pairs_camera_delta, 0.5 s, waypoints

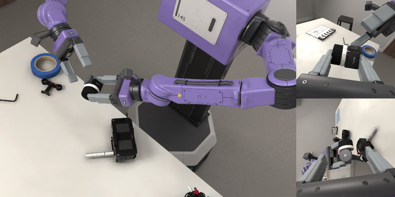R -213 -85 1089, 45 88 -16, -55 41 73, 94. L -161 -29 1086, -95 -3 30, 21 -77 60, 60. Camera 1840, 14 -59 -79

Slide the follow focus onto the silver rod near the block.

R: position x=+8 y=+7 z=+9 rotation rx=-0.8 ry=-3.9 rz=+1.7 grip=+1 | L: position x=-2 y=+9 z=-1 rotation rx=+0.2 ry=-0.3 rz=-1.7 grip=-10
